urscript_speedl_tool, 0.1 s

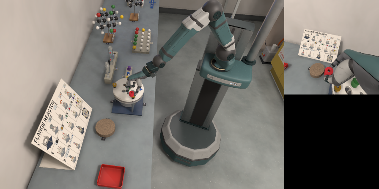R -9 931 843, -16 85 -50, -97 -4 24, 13, tips 15 26 124, 15 64 125, 7 45 63. Base. Camera 1173, 4 74 67, 100 -5 0

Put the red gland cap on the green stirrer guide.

speedl(in_tool([-0.099, 0.092, -0.191, -0.19, 0.01, 0.31]), a=5)
rq_move(255)
set_thumb([0.000, 0.000, 0.000])
set_index([0.000, 0.000, 0.000])
set_middle([0.000, 0.000, 0.000])
set_base([0.000, 0.000, 0.00])
